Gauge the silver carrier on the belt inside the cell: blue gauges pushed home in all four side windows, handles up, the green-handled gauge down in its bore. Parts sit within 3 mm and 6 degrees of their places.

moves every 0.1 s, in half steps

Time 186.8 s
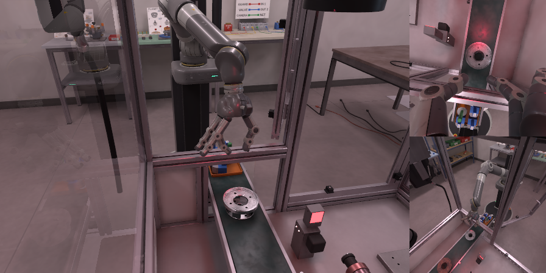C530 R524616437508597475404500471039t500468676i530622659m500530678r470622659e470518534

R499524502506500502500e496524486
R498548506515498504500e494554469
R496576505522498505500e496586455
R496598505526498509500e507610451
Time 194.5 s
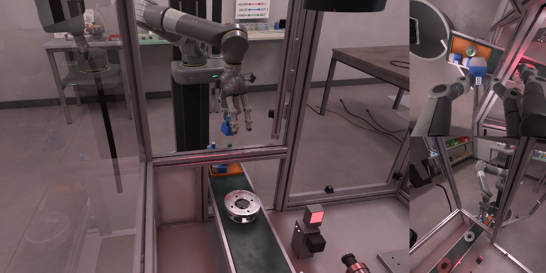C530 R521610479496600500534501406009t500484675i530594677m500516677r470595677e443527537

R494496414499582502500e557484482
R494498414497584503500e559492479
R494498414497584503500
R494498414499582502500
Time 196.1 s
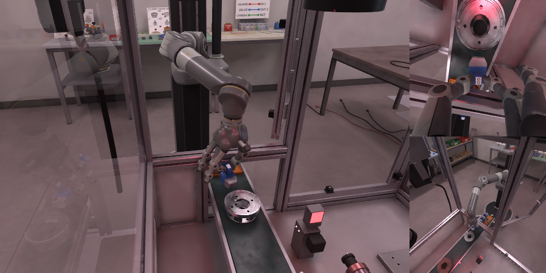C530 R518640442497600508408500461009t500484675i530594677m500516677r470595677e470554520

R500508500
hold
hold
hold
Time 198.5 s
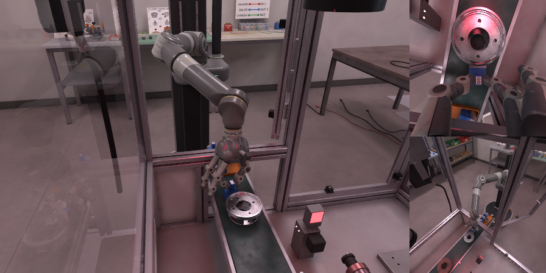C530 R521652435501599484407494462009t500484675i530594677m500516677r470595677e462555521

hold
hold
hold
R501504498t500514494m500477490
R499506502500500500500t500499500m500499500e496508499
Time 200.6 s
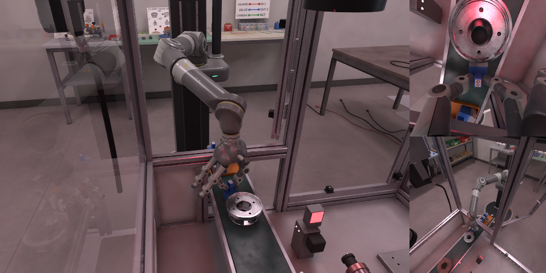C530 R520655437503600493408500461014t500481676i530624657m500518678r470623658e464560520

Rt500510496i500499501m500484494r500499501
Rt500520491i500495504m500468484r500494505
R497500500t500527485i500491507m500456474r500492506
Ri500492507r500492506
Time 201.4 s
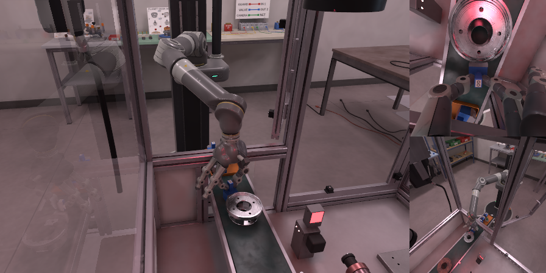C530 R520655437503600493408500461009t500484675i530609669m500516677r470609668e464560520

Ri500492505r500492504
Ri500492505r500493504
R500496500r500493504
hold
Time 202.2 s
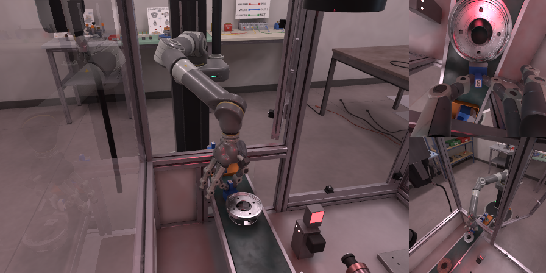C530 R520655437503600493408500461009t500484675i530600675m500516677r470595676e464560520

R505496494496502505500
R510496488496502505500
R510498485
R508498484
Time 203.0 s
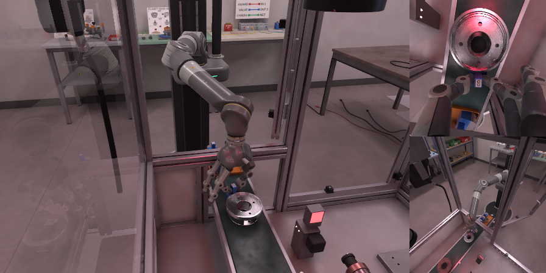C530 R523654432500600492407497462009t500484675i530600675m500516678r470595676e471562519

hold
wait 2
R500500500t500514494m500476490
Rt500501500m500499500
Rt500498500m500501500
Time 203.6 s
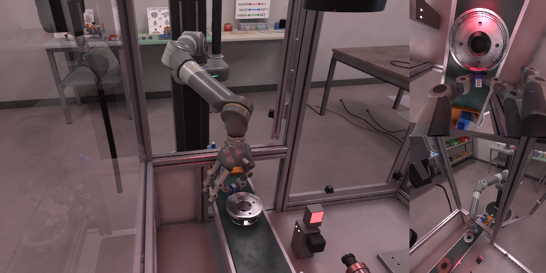C530 R523654432500600492407497462010t500483675i530600675m500517678r470595676e471562519

Rt500497500m500502500
Rt500497499m500503499
Rt500495500i500507496m500504500r500509496
R499500502t500495500i500514491m500504500r500517491
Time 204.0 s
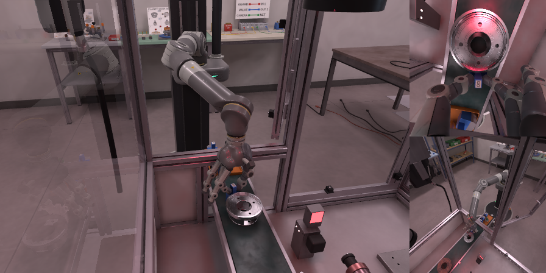C530 R523654432500600492407497462017t500479675i530601674m500520678r470596676e471562519

R499496502i500514491r500521487
R497478503i500513491m500501500r500519487
R498456506i500512490r500513490
R496432515496502499500i500510492r500509493
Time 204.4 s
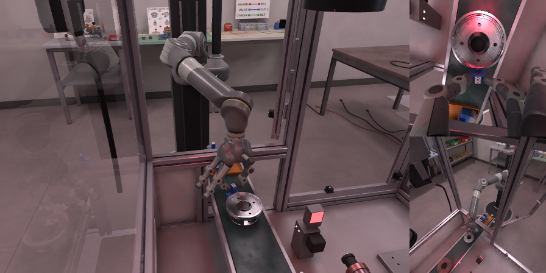C530 R522650433500600492407497462024t500476675i530617663m500522678r470619662e470559519

R495416525493504496500i500507494r500505496
R492400538489506494500r500503497
R489396548485506493500i500501499e423410545
R486412561485508493500r500502498e422416553
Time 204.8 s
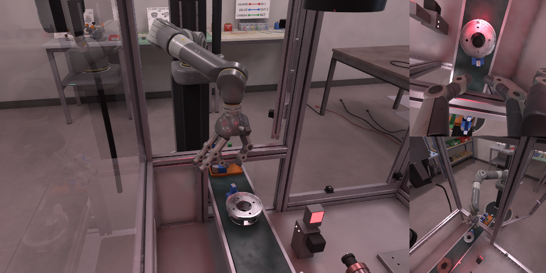C530 R521629440503598482406497466024t500476675i530623659m500522678r470621660e456541526

R484438572485508493500r500505496e429424558
R482470587487506494500e430432562
R481496598487506494500r500503497e436442564
R477518606487508494500i500503497e443446565
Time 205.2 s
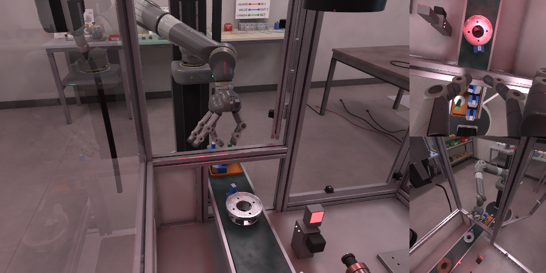C530 R517621458506595470404497472024t500476675i530623659m500522678r470625656e441525540

R476534613485508493500e452452564
R475540617485508493500e460456560
R474542619484508494500e468464554
R475544614484508494500e473480542
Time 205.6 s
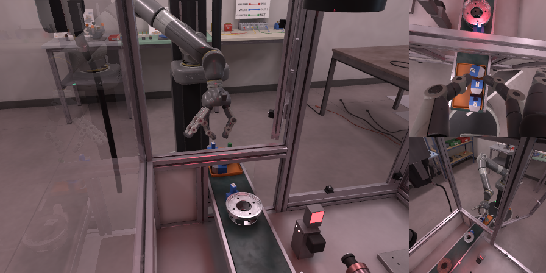C530 R511629483508590457402499479024t500476675i530623659m500522678r470625657e432515553

R477544609485508496500e469500528
R482544587487506497500e471524507
R488550558491504498500e475544487
R496546530496502499500
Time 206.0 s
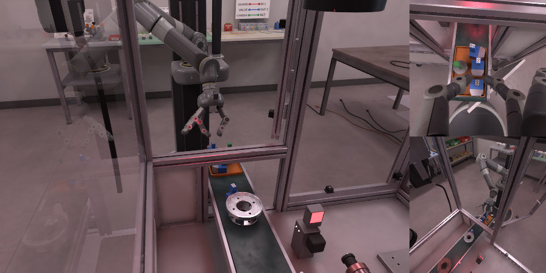C530 R507637501509585449401500483024t500476675i530623659m500522678r470625657e425519555

R498536512498502499500
R500520503
R500508500
hold
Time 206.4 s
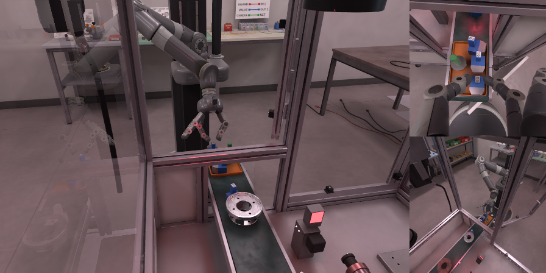C530 R507644503509585447401500484024t500476675i530623659m500522678r470625657e424525552

hold
R500524500494500501500
R500546500490500499500t500503500i500502498m500496500e483570470
R502548501488500498500t500504500m500495500
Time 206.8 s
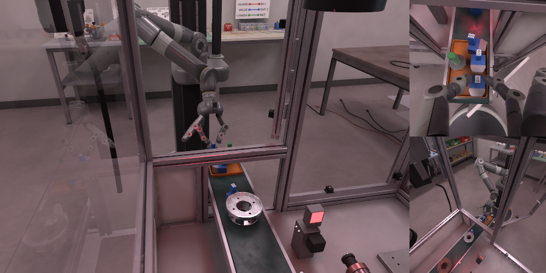C530 R507649503509583445401500484023t500476675i530622659m500522678r470625656e423532549

R500536503488500498500m500495500
R500520503t500504500m500495500
Rt500504500m500495500
Rm500500499
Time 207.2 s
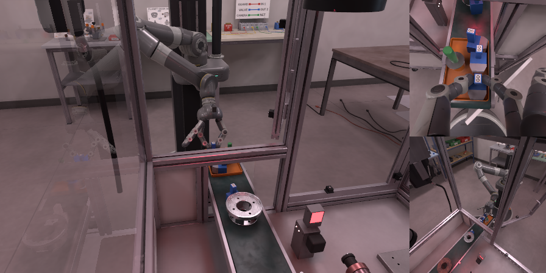C530 R507654503510580440401500484013t500480676i530622660m500517679r470625656e421540546

Rt500503499m500492497r500499501
Rt500514494i500499500m500475488r500494505
Rt500524488i500496503m500461478r500493506
Rt500527486i500493506m500458475r500493506
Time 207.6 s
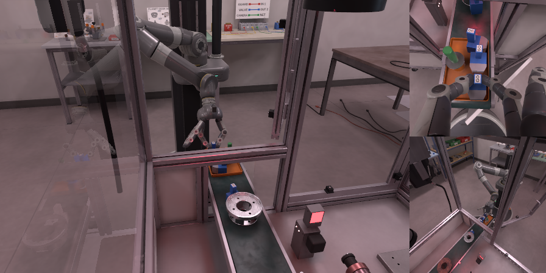C530 R507654503509580441401500484009t500482675i530616665m500515677r470620661e421540546

Rt500527486i500494504r500492506
Ri500495503r500492506
Ri500496503r500492506
R500496500i500492505r500492505
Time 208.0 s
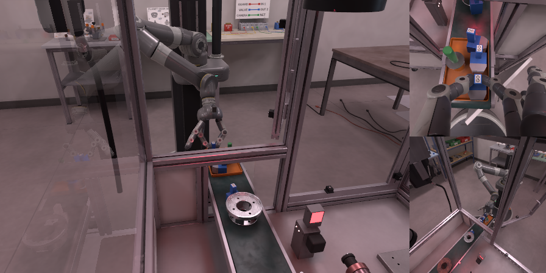C530 R507654503509580441401500484009t500482675i530610669m500515677r470611668e421540546

R500478500r500492505
R501456498i500497502r500492505
R503438490i500497501r500492505e508436528
R506430477e510430532
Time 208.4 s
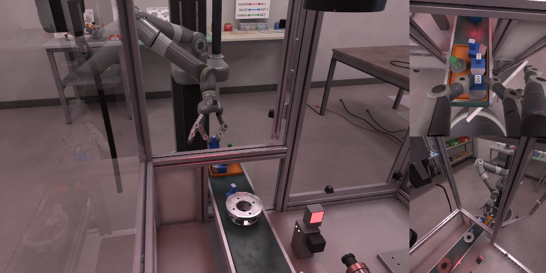C530 R507646502509580440401500484009t500482675i530605672m500515677r470603673e422531550

R514426452500496500500e518428531
R520422429500494500500i500496502e525432526
R524418415500492500500i500494503e529438524
R526414412498492499500e533444520
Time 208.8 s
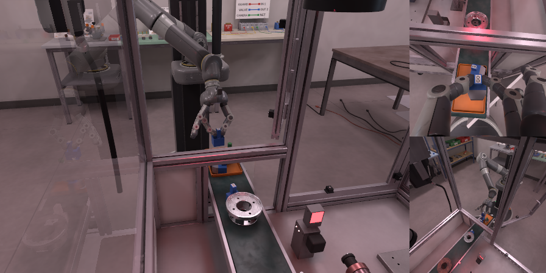C530 R512627486512580441402499480009t500483675i530598675m500515677r470599675e427516555

R527416408498492499500e532458511
R528422404498492499500i500497501e530476499
R530440395498492499500e528500476
R531460388498492499500e527524455
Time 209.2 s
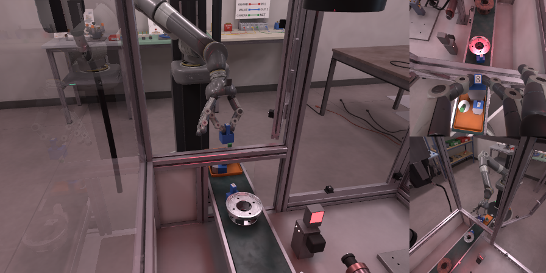C530 R519612464516579441403500474009t500483674i530595676m500515677r470599675e434511554

R533486382498494499500e527548439
R533506382498494499500e532564430
R533522382497492500500e535574427
R531534385497492500500e539582428
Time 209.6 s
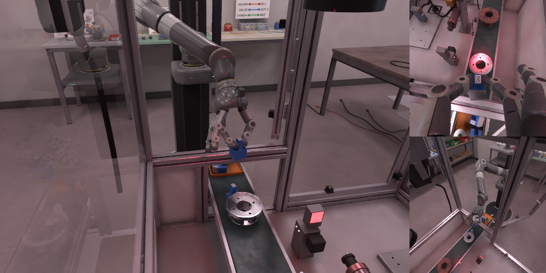C530 R527614438519579442405500468009t500483675i530594676m500515677r470599675e442523540

R531544388497494500500e545586433
R531548388497494500500e551592439
R531546391497494500500e557596444
R529546394497494500500e567592451
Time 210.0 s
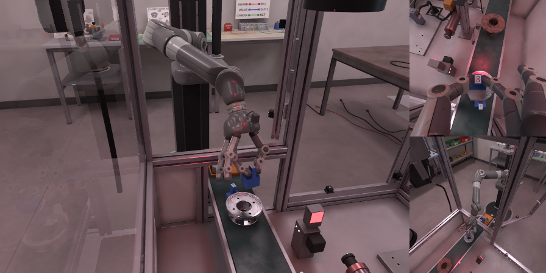C530 R534624413522580444407500464009t500483675i530594676m500515677r470599675e453544526

R525542404496494499500
R522538417496496499500
R519538427497498500500
R517546442497498500500
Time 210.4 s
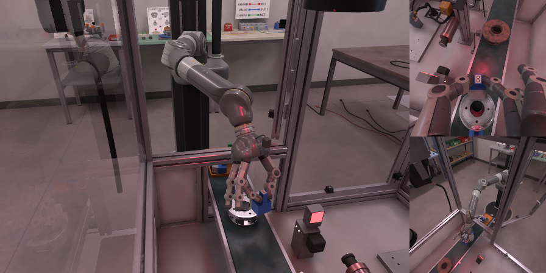C530 R539632395525579444408501460009t500483674i530594676m500515677r470599675e471561519

R512552458497498500500
R504544480
R499530494
R499514502
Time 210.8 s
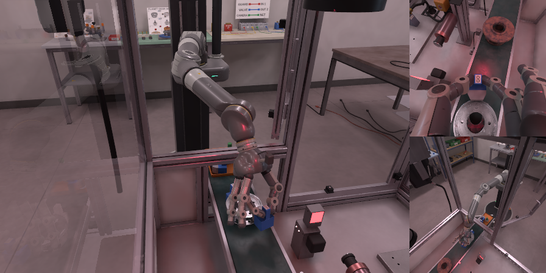C530 R541641391526578444409501459009t500483674i530594676m500515677r470599675e480571518

R499506502
hold
hold
hold
R500516500499504504500
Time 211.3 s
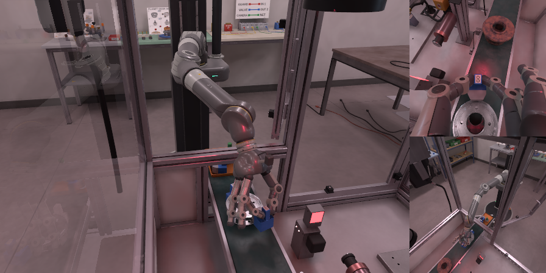C530 R541641391525578443409500460009t500483674i530594676m500515677r470599675e480571518

R500534500501506508500
R503548500502504507500
R500548500
R499538502
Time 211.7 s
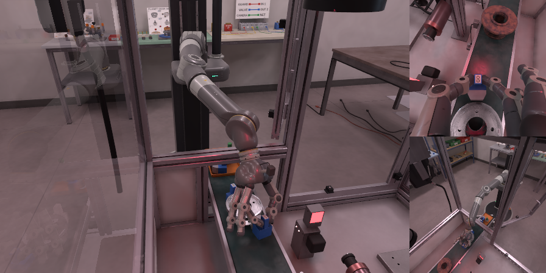C530 R540651391520580443407497462009t500483674i530594676m500515677r470599675e485576518

R500522500502500501500
R502512501
R500506500
hold
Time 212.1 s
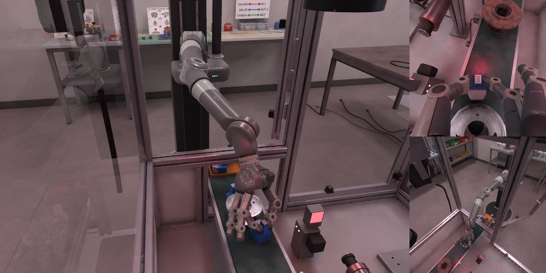C530 R540655391520580444408496462009t500483674i530594676m500515677r470599675e488579518

R500498500
hold
hold
R496498507500502500500
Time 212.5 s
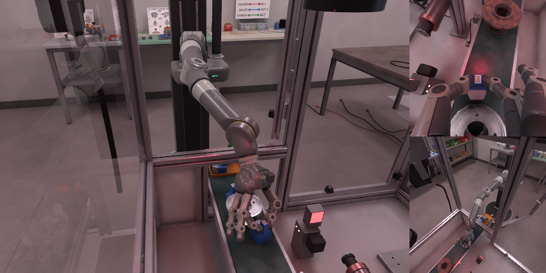C530 R540655391520580444408496462009t500483674i530594676m500515677r470599675e488579518

R496498515
R493496518502500501500
R491498521504500501500
R491498521
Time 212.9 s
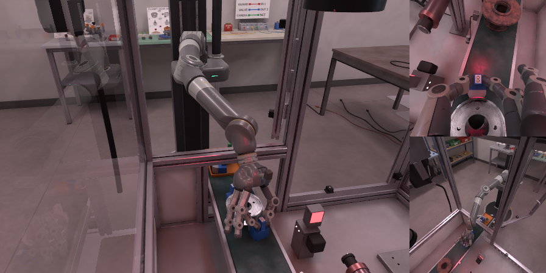C530 R539655394519581444407496463009t500483674i530594676m500515677r470599675e481575518

R488498524
R489498522
R492496519
R495498512
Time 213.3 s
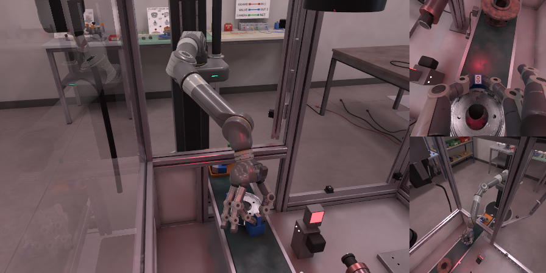C530 R537655398519581444407497463009t500483674i530594676m500515677r470599675e474571518

R498498506
R500498503502500501500
hold
hold
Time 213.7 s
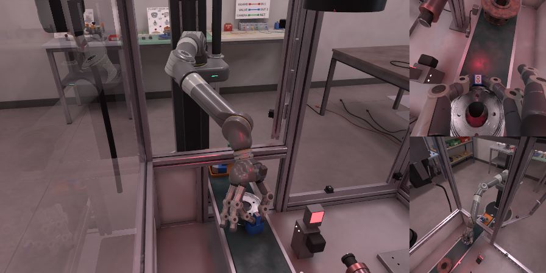C530 R537655399519581445407496463009t500483674i530594676m500515677r470599675e474571518

R500500503t500520490m500468483
R502502501t500507498m500488496
Rt500499500m500501500
Rt500498500m500502500
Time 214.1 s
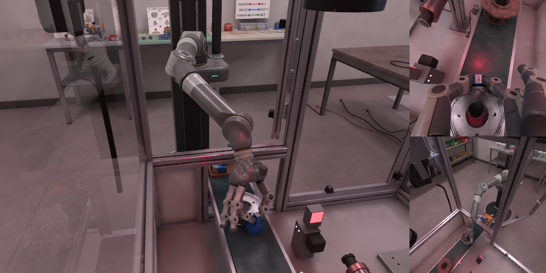C530 R537655399519581445407496463012t500481675i530594676m500517678r470599675e474571518

Rt500497500m500502500
Rt500496500m500502500
Rm500502499
R500496497t500499500
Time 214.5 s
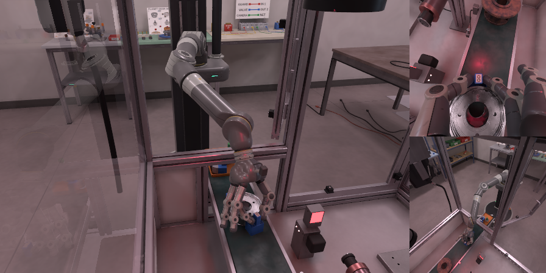C530 R537655399519581445407496463018t500478675i530594676m500519678r470599675e474571518

R500476497i500502499r500502499
R500454500t500496500i500515492m500505500r500513492
R496446517502502501500t500495501i500520489m500506501r500515491
R491450536504506501500t500495501i500522486r500514491e462450508
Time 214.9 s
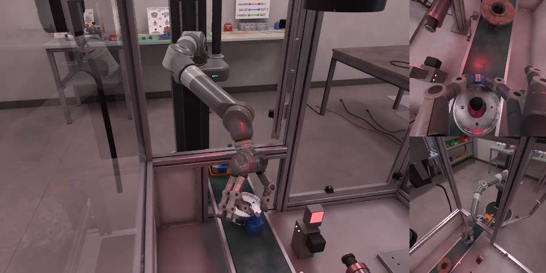C530 R536646401517582445407496464026t500475675i530610669m500524678r470611668e472565518

R484450562507508501500t500496501i500516489r500512491
R480446587512512502500i500511491r500510491
R474440606513514503500i500507494r500509492
R471438613516516503500r500509492
